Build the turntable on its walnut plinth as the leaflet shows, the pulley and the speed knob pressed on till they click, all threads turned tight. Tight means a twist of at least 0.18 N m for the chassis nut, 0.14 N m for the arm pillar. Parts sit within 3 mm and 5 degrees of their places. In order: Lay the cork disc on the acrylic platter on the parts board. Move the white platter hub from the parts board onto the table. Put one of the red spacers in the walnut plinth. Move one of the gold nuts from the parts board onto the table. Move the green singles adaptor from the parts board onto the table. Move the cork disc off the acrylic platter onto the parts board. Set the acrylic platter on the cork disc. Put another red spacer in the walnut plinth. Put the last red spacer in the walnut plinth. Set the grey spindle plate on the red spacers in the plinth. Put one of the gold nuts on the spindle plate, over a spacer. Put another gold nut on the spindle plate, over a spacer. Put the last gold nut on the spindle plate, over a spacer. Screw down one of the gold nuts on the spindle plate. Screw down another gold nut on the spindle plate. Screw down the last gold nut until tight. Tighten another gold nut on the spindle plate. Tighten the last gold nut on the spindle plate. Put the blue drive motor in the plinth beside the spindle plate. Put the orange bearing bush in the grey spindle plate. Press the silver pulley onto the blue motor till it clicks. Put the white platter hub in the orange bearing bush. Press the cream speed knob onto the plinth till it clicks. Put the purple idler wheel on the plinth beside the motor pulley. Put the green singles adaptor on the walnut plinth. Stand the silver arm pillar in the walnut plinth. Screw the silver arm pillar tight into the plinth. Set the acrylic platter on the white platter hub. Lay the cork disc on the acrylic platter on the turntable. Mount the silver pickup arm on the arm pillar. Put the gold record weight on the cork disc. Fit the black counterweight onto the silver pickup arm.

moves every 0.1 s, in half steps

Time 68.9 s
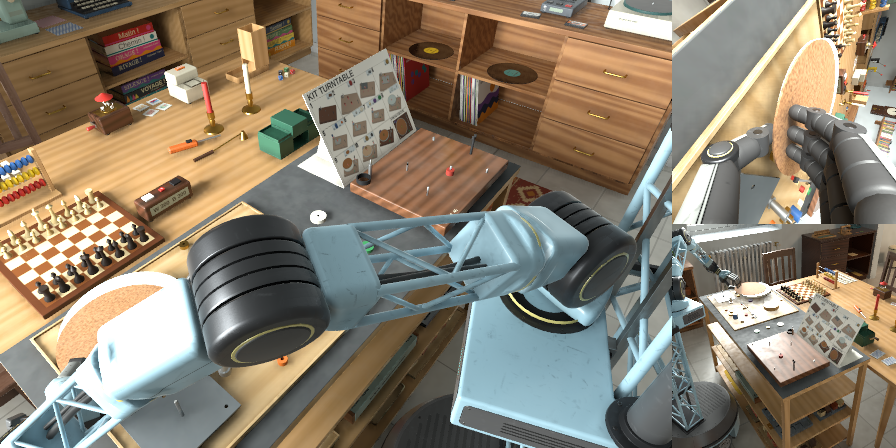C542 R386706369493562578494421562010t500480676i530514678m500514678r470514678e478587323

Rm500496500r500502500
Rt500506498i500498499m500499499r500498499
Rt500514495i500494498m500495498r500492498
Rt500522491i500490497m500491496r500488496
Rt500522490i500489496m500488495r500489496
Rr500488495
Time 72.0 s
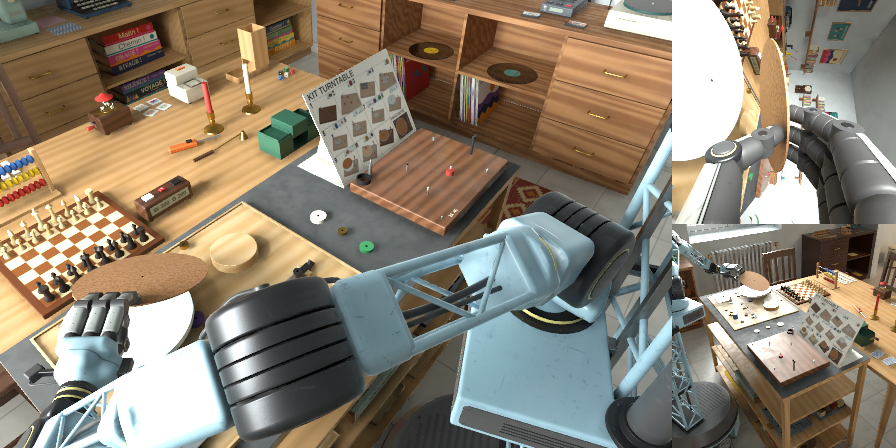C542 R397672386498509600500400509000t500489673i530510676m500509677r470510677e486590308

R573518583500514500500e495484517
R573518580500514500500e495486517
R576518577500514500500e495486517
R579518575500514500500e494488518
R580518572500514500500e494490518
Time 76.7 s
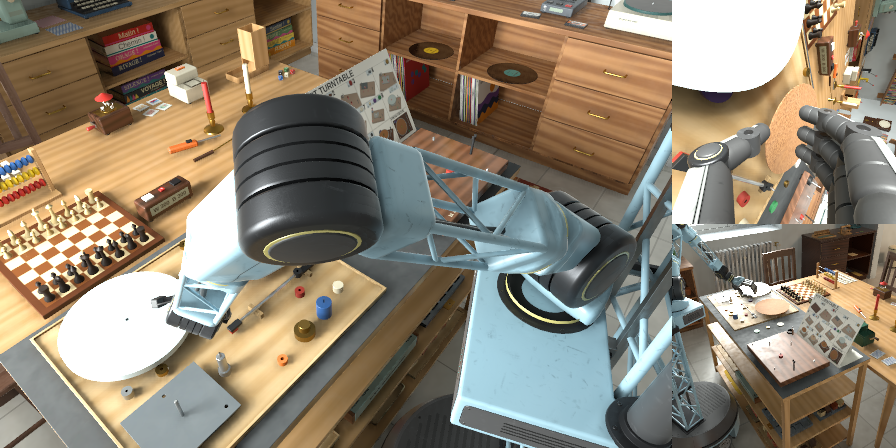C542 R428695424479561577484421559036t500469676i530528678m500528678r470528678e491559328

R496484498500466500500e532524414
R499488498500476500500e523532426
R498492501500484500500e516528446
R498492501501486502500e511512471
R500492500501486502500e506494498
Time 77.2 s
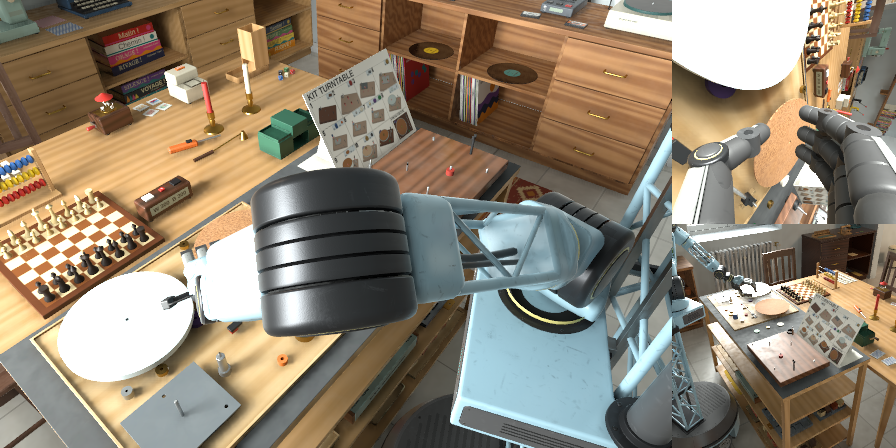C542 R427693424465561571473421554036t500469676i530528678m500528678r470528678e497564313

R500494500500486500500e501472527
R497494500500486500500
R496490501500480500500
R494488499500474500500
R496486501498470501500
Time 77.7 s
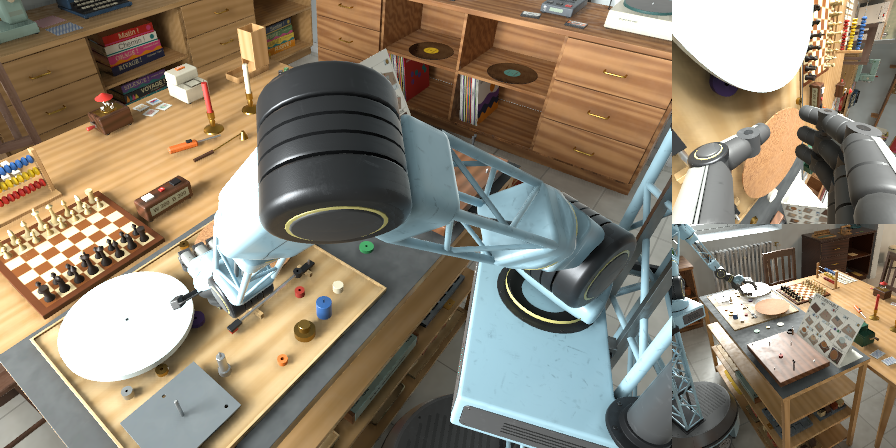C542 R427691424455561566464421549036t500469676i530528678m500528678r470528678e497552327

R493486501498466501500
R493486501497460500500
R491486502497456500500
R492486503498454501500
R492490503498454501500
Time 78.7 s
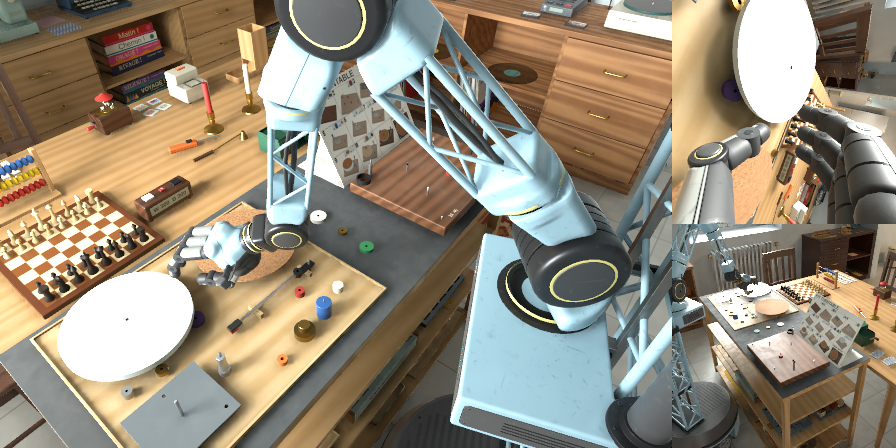C542 R421686422422561511439421507036t500469676i530528678m500528678r470528678e500535381

R489506506499450498500e500510587
R489512506497450500500e495518581
R489518506497450500500
R488526507498450501500
R489540506498452501500
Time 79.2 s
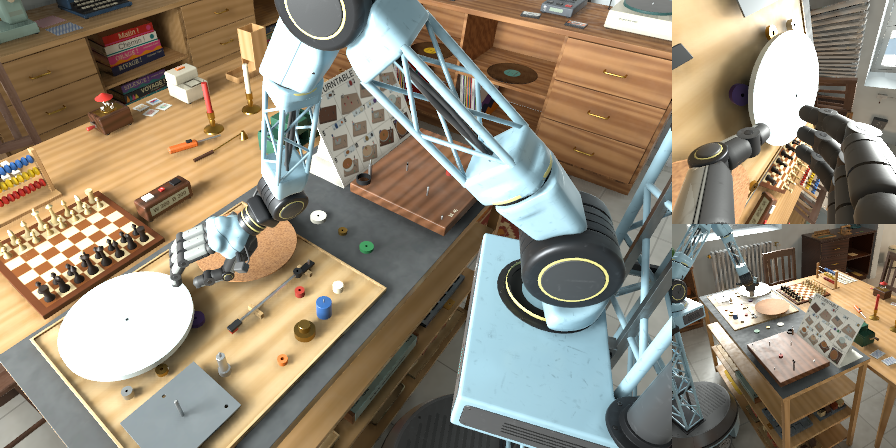C542 R418690422424562480441421483036t500469676i530528678m500528678r470528678e498541401

R491572505499464498500
R495586504499478498500
R497558502500490500500
R500520503
hold
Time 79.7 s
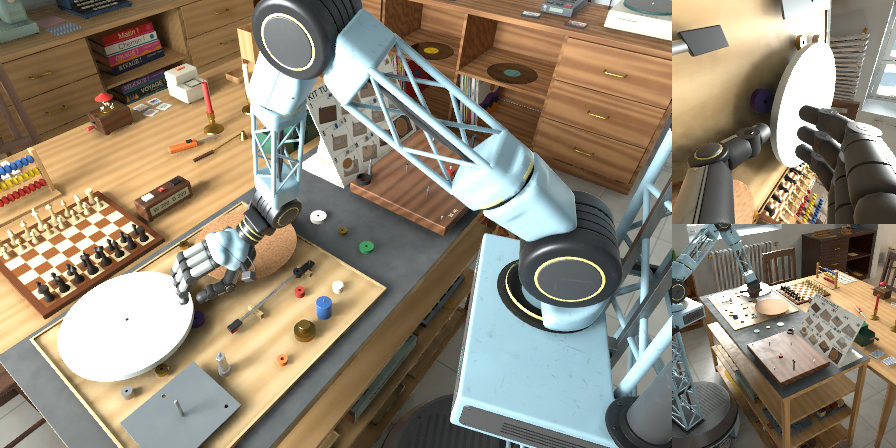C542 R417704422429562466445421473036t500469676i530528678m500528678r470528678e489554410

R500500500500500500500
R497504500
R486518498
R471530495
R463526488
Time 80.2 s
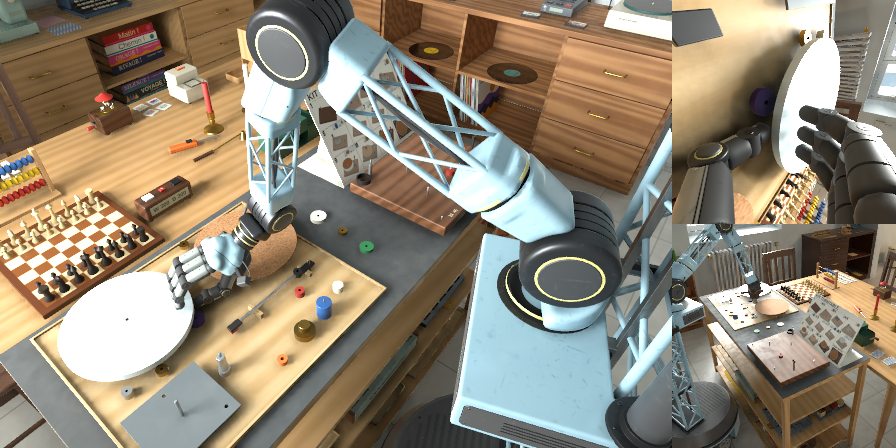C542 R413709422430562465444422473036t500469676i530528678m500528678r470528678e486558410

R462510484498502501500
R465500482
R468500485
R480500490
hold
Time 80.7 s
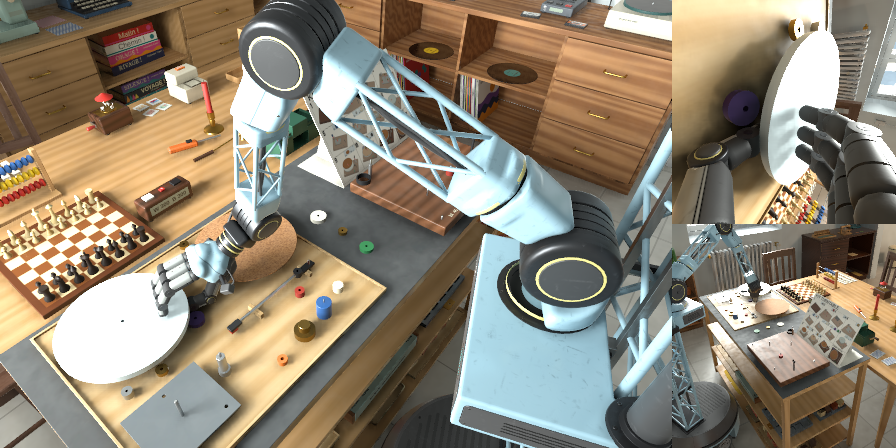C542 R405709418429561465444421474036t500469676i530528678m500528678r470528678e484560408

hold
Rt500500501
Rt500499500i500497500m500496500r500497500
Ri500496500m500495500r500495500
hold
Ri500496500m500495500r500495500
Ri500496500m500495500r500495500
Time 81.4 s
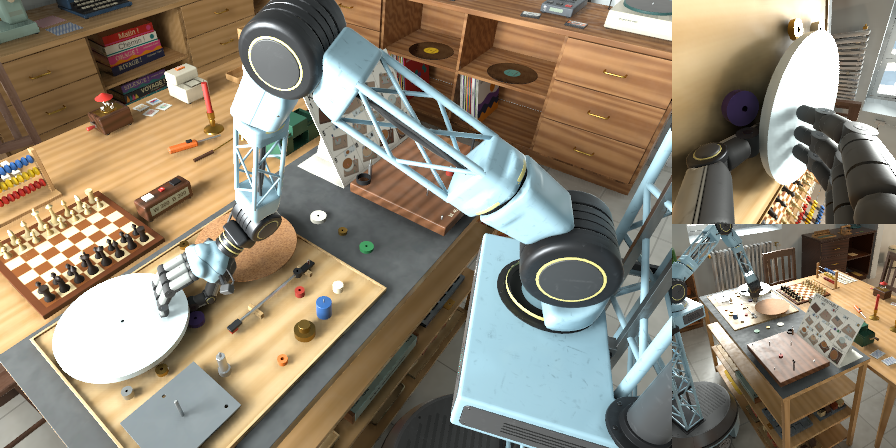C542 R405709418429561465445421474032t500468675i530524678m500523678r470523678e484560408

Ri500496500m500495500
Ri500496500m500495500r500495500
Ri500496500m500495500r500495500
Ri500496500m500501500r500501500
Ri500496501m500501500r500501500
Rt500504500i500499500m500496499r500497499
Rt500512497i500495498m500491497r500491498
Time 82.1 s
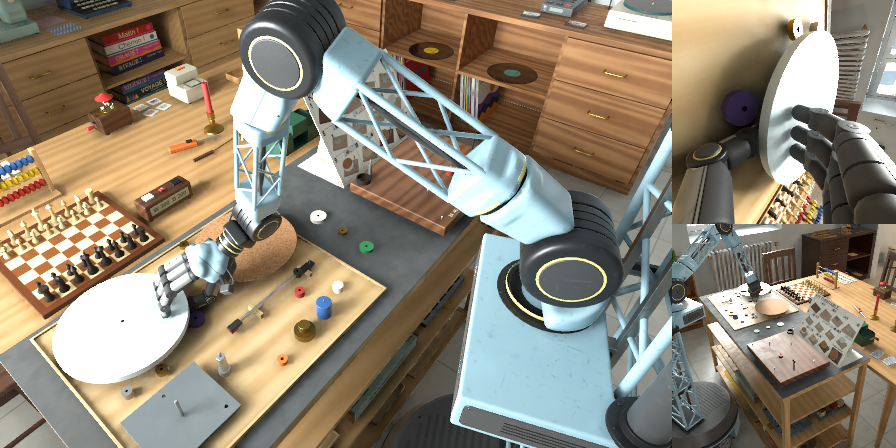C542 R405709418429561465445421474027t500468676i530518679m500519678r470519678e484560408

Rt500521493i500490495m500487495r500487496
Rt500522492i500488495m500486495
Rm500486495r500487495
Rt500519494i500488495m500485495r500486495
hold
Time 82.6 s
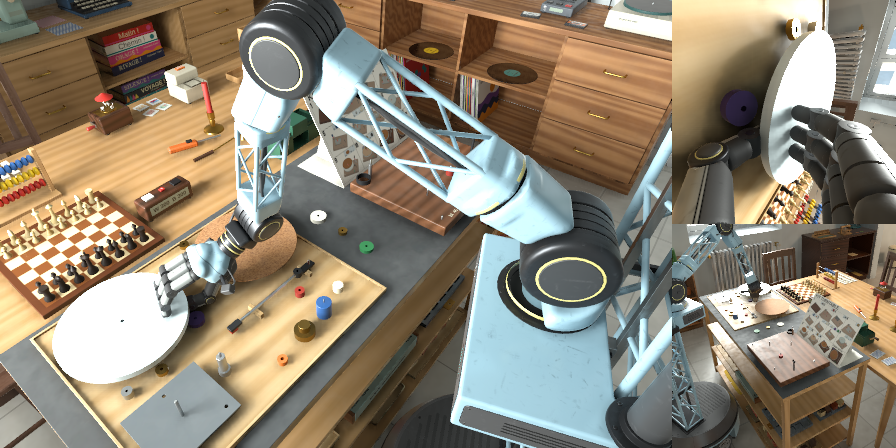C542 R405709418428559465447419474022t500473674i530518678m500518678r470518678e484561409

Rt500517495i500487495
hold
R508490504498500501500
R521468511493498513500e512492519
R530454515490498523500
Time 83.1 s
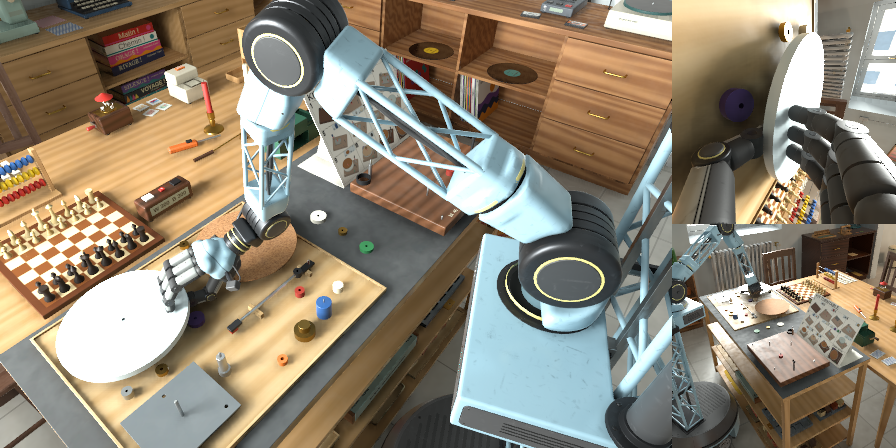C542 R408705419423552462454414477013t500476674i530513676m500513677r470513677e485561411

R531452514488500527500t500516495i500490497m500487496r500488496
R524452511487500528500t500516494r500491497
R521456511485498530500t500517494
R516456510483498531500t500517494i500492498
R513456507483500531500t500517494m500490496r500492498
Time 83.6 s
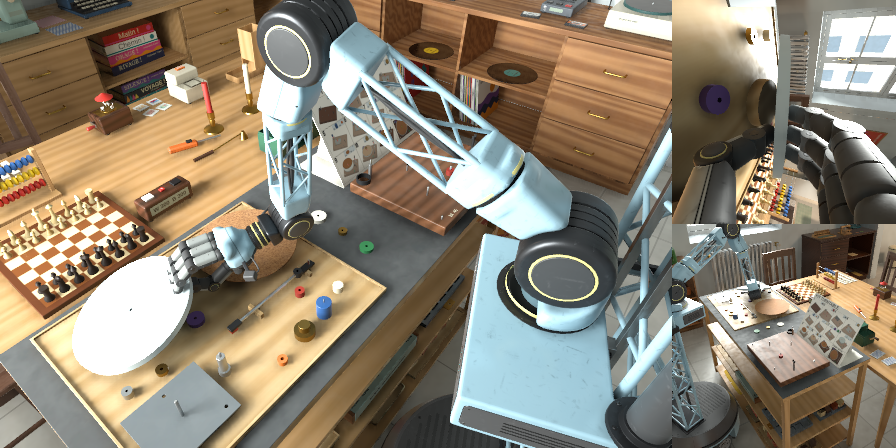C542 R412693421413525457477403489008t500478674i530511677m500510677r470510676e488563423

R508454504483500534500i500491497
R507454502483500534500i500490496m500489496r500491497
R502454503483498534500
R501452502483498534500
R501460502488500527500i500488494m500487494r500489495
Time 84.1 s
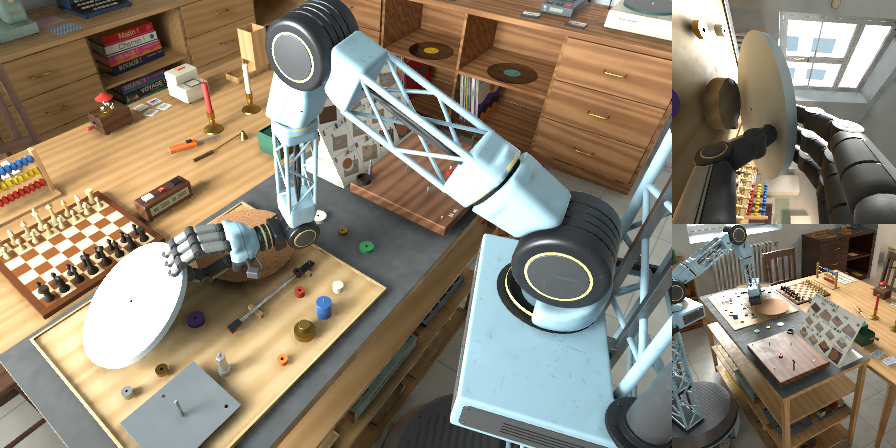C542 R413682422410496456504400502009t500480672i530513679m500512679r470512679e489571434

R500476500492500516500
Rt500513496i500485492m500484492r500486492
hold
hold
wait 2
R503494500
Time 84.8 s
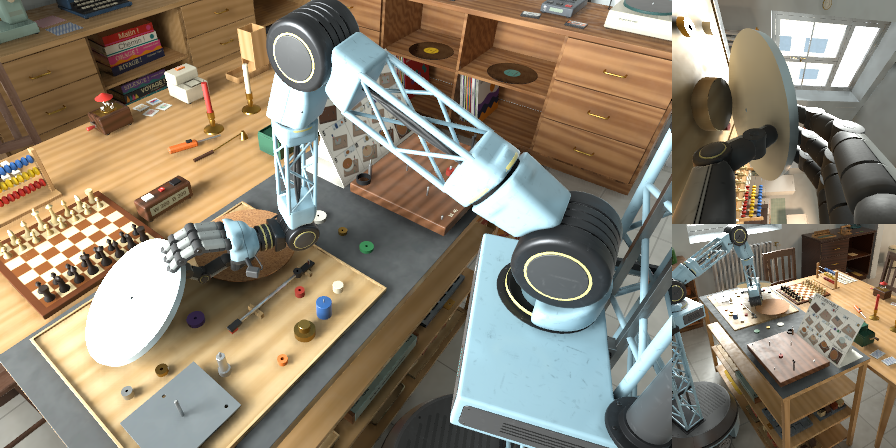C542 R413680422411493456506400504009t500480672i530513679m500512679r470512679e489572435

Rt500512498r500485493
R502494499
hold
R500496500498500507500
R497488502498502507500
R484464512498510507500
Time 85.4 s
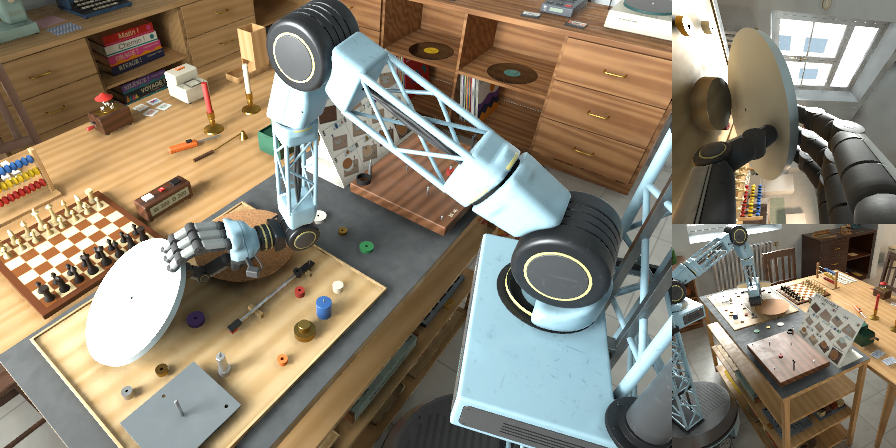C542 R413679422410492456507400503010t500479672i530513679m500512679r470512679e489571435

R469444522498518507500
R452452533497528505500
R441476541497534505500t500511499i500483492m500483491r500483491
R437490547497538505500e486502483
R442492546498540504500e485504481
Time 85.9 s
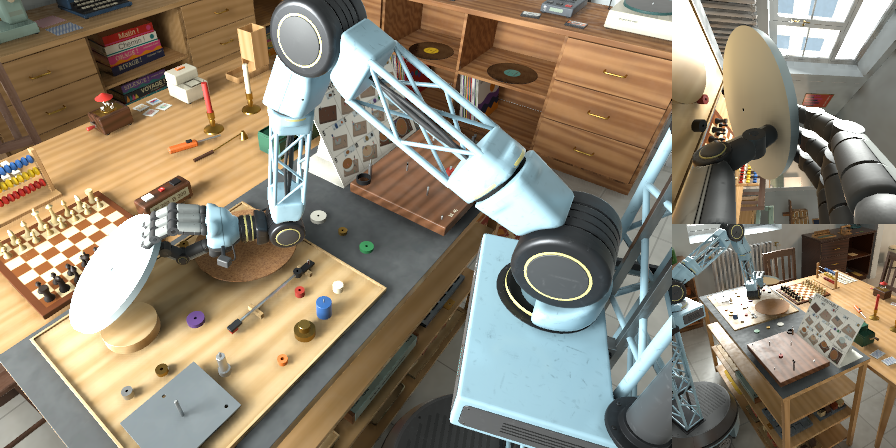C542 R400671432402493480507400502010t500479672i530513679m500513680r470513679e491564431

R451492544499540506500e489504489
R456492545499540506500
R463492544499540506500
R469492542499540506500
R477492539499540506500
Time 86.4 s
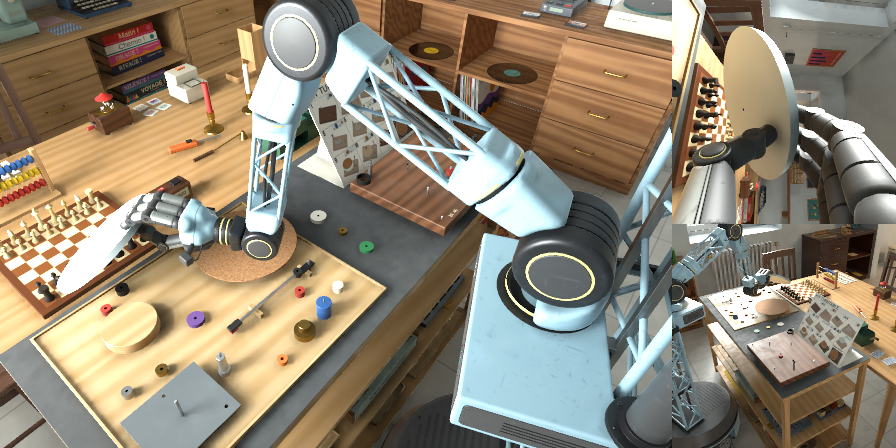C542 R389670445401493515506400499010t500479672i530513679m500513680r470513679e489564427

R481492538499540506500t500510499i500483491m500482490
R490492533499540506500
R496492531501540504500
R502492529501540504500
R509490524501540504500
